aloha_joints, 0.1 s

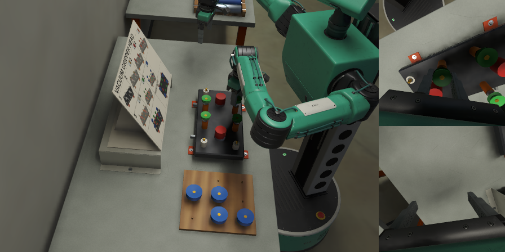R joints 124 83 -108 128 -77 100 -97, 401 -402 170, 0 0 -100, 61 79 0, 110. L joints 99 16 -91 121 98 -87 50, 389 -20 112, 0 1 -100, 80 59 1, 36. Torso joints 579. Base. Camera 945 1016 1151, -23 -65 -72, -96 28 5
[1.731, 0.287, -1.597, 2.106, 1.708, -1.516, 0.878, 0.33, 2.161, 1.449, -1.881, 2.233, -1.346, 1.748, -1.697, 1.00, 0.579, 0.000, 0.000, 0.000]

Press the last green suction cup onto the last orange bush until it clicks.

[1.727, 0.289, -1.600, 2.108, 1.702, -1.514, 0.878, 0.25, 2.161, 1.449, -1.881, 2.233, -1.346, 1.748, -1.697, 1.00, 0.579, 0.000, 0.000, 0.000]
